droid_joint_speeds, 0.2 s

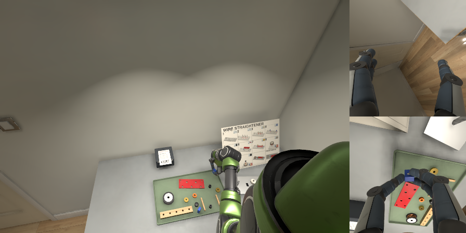R joints 45 10 83 29 -64 132, 468 -542 891, 0 0 -100, -100 6 0, 11, tips 0 -14 145, 12 12 145, -12 17 146. L joints 10 -25 138 0 -105 0, 401 277 1037, 73 13 -67, -66 -12 -74, 126, tips 0 75 145, 12 -74 147, -12 -74 147. Torso joints 755. Base. Camera 106 -44 1771, 67 -39 -63, -51 -86 0

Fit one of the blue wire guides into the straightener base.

[0.42, -0.03, 0.12, -0.04, -0.06, 0.09, 1.00, 0.000, 0.000, 0.000, 0.000, -0.007, 0.000, 0.000, -0.005, 0.000, 0.00, 0.00, 0.00, 0.00, 0.00, 0.00, 0.00, 0.000, 0.000, 0.000, 0.000, 0.000, 0.000, 0.000, 0.000, 0.000, 0.000, 0.000, 0.000, 0.00]
